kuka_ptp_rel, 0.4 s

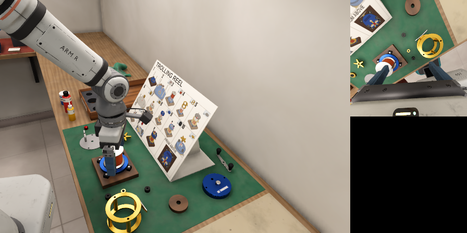R joints -29 4 135 0 41 43, 357 166 962, 0 1 -100, -25 -97 -1, 110. Torso joints 471. Base. Camera 365 -365 1450, 23 80 -55, 97 -23 7

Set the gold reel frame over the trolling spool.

PTP_REL {A1 12.16, A2 2.84, A3 5.46, A4 -0.13, A5 -8.45, A6 -25.08}
